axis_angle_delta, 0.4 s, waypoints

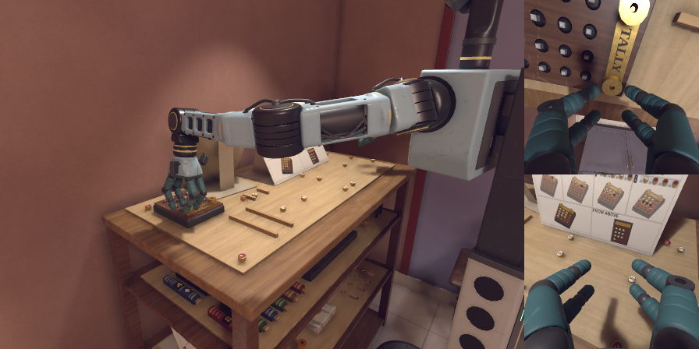R 481 -192 150, 65 46 -61, 58 -82 0, 48, tips 19 -32 131, 19 32 131, -19 32 131, -19 -31 131. L 463 571 74, -6 13 -99, -90 -44 0, 29, tips 18 23 131, 19 -22 131, -19 -22 131, -19 21 131. Base. Camera -259 856 418, 75 -57 -33, -60 -80 0

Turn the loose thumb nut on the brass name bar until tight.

right position: 0.0 0.0 0.0; rotation: -0.66 0.75 -0.09 0.6; gripper: 4.8; thumb: 0.0 0.0 0.0; index: 0.0 0.0 0.0; middle: 0.0 0.0 0.0; ring: 0.0 -0.1 0.0
left position: -0.8 -0.7 0.3; rotation: 0.00 0.00 1.00 34.9; gripper: 2.8; thumb: 0.0 0.0 0.0; index: 0.0 0.0 0.0; middle: 0.0 0.0 0.0; ring: 0.0 0.0 0.0
base: 0.0 0.0 0.0
